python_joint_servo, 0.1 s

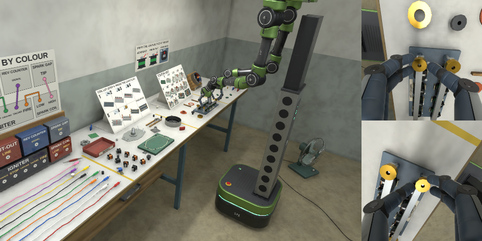R joints -13 -2 78 18 -39 152, 481 -110 67, 0 0 -100, -86 -51 1, 22, tips 0 -20 144, 12 17 146, -12 20 147. L joints -17 -4 80 -18 -39 -152, 475 122 68, 0 0 -100, 100 2 0, 22, tips 0 18 144, 12 -21 147, -12 -20 147. Torso joints 844. Base. Camera -368 1946 914, 45 -78 -45, -84 -53 9
right.servo_j([-0.222, -0.036, 1.367, 0.313, -0.685, 2.650])
right.gripper.move(0.022)
right.move_thumb(0.000, -0.020, 0.144)
right.move_index(0.012, 0.017, 0.146)
right.move_middle(-0.012, 0.020, 0.147)
left.servo_j([-0.296, -0.066, 1.398, -0.319, -0.676, -2.646])
left.gripper.move(0.022)
left.move_thumb(0.000, 0.018, 0.144)
left.move_index(0.012, -0.021, 0.147)
left.move_middle(-0.012, -0.020, 0.147)
torso.move(0.844)
base.move(0.000, 0.000, 0.000)

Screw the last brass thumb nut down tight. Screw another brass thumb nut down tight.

right.servo_j([-0.215, -0.071, 1.490, 0.283, -0.771, 2.691])
right.gripper.move(0.049)
right.move_thumb(0.000, -0.036, 0.145)
right.move_index(0.012, 0.037, 0.146)
right.move_middle(-0.012, 0.034, 0.147)
left.servo_j([-0.292, -0.095, 1.503, -0.297, -0.751, -2.674])
left.gripper.move(0.048)
left.move_thumb(0.000, 0.034, 0.145)
left.move_index(0.012, -0.035, 0.147)
left.move_middle(-0.012, -0.036, 0.146)
